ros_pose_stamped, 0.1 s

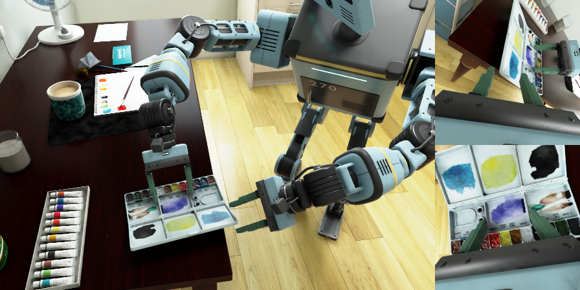R 758 -254 768, 42 44 -79, 71 -70 -1, 82. L 766 -64 800, 32 -76 -56, -61 -62 49, 50. Camera 1242 142 1452, -67 -37 -65, -48 88 0
right_pose: {position: {x: 0.7579, y: -0.2544, z: 0.7682}, orientation: {x: -0.873, y: -0.366, z: -0.296, w: 0.128}}
right_gripper: {position: 0.0824}
left_pose: {position: {x: 0.7660, y: -0.0640, z: 0.7998}, orientation: {x: 0.853, y: -0.235, z: 0.291, w: 0.365}}
left_gripper: {position: 0.0496}

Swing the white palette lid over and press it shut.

right_pose: {position: {x: 0.7577, y: -0.2546, z: 0.7665}, orientation: {x: -0.874, y: -0.367, z: -0.293, w: 0.127}}
right_gripper: {position: 0.0746}
left_pose: {position: {x: 0.7662, y: -0.0786, z: 0.8169}, orientation: {x: 0.856, y: -0.259, z: 0.314, w: 0.319}}
left_gripper: {position: 0.0470}
